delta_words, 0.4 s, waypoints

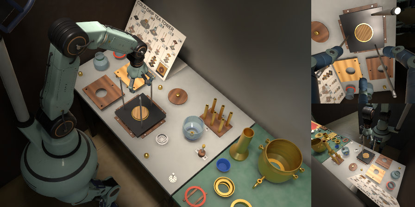R -74 1246 953, 1 100 1, -100 1 -1, 79, tips 0 -48 146, 41 24 146, -41 24 147. Base. Camera 2256, 0 83 56, 100 -1 0

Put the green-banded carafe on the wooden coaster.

R left 23 up 68 away 39 ccw 7 tipleft 1 open 1t500500500i500500500m500500500 B500500500
